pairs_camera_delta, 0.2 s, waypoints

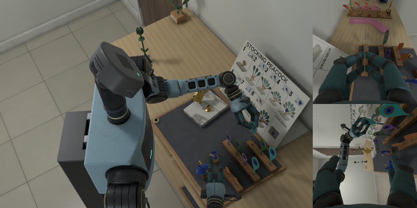R 229 253 1619, 15 -66 74, 17 75 63, 112, tips 19 -66 131, 19 66 131, -19 66 131, -19 -66 131. L 397 90 1782, 50 87 4, -83 49 -24, 0, tips 19 6 130, 19 -6 131, -19 -6 130, -19 6 130. Base. Camera 1669, -14 -61 -78

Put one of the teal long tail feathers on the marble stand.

R: rotation rx=-0.1 ry=+0.0 rz=+0.0 index index_x=+0 index_y=+0 index_z=+0 middle middle_x=+0 middle_y=+0 middle_z=+0 ring ring_x=+0 ring_y=+0 ring_z=+0 | L: position x=-9 y=-25 z=-3 rotation rx=-1.0 ry=-6.8 rz=-5.4 thumb thumb_x=+0 thumb_y=-9 thumb_z=-5 index index_x=+0 index_y=+15 index_z=-8 middle middle_x=+0 middle_y=+14 middle_z=-8 ring ring_x=+0 ring_y=-14 ring_z=-8 | base forward=+0 left=+0 turn_left=+0.0
